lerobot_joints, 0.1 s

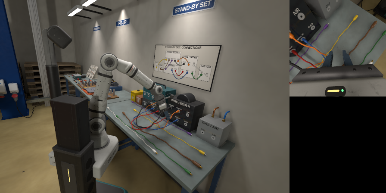R joints 59 7 119 -24 31 43, 281 -456 175, 5 -48 -88, -99 -10 0, 31. Torso joints 439. Base. Camera -637 -457 616, 93 19 -31, 23 -97 7
{"j1.pos": 58.9, "j2.pos": 6.7, "j3.pos": 118.5, "j4.pos": -23.8, "j5.pos": 30.7, "j6.pos": 43.1, "grip.pos": 29, "t1.pos": 439.5, "forward.pos": 0.0, "left.pos": 0.0, "turn_left.pos": 0.0}

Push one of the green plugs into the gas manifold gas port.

{"j1.pos": 64.3, "j2.pos": 7.6, "j3.pos": 118.7, "j4.pos": -26.1, "j5.pos": 30.1, "j6.pos": 46.6, "grip.pos": 29, "t1.pos": 439.4, "forward.pos": 0.0, "left.pos": 0.0, "turn_left.pos": 0.0}
